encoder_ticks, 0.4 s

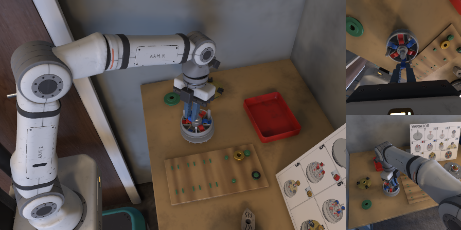R joints -20 19 94 -5 79 -23, 516 142 119, -16 -16 -97, 69 -72 0, 13. Torso joints 330. Camera 435 -421 829, 3 63 -78, 98 -16 -9
1823,2266,3114,1986,2946,1791,13,330

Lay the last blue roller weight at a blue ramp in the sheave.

1824,2282,3149,1981,2894,1778,0,330
